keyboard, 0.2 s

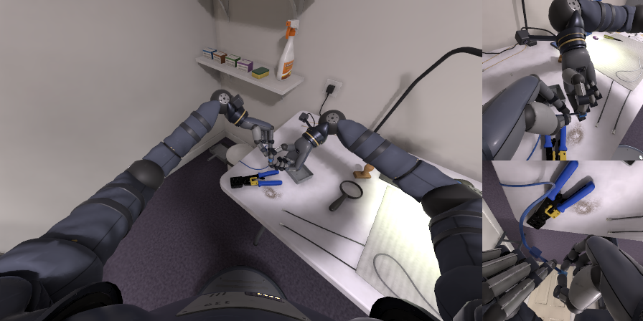R 87 401 339, -96 1 -28, 7 98 -19, 0, tips 17 35 106, 19 55 107, 6 45 63, -10 43 56, -22 41 51. L 91 399 376, 26 75 -61, -93 1 -38, 0, tips 14 -40 124, 16 -52 126, 6 -45 62, -10 -43 56, -22 -42 51. Base. Head 2 50. Camera 1324, 0 76 65, 100 0 0

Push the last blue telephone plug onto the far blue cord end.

R> d1 r1 s2
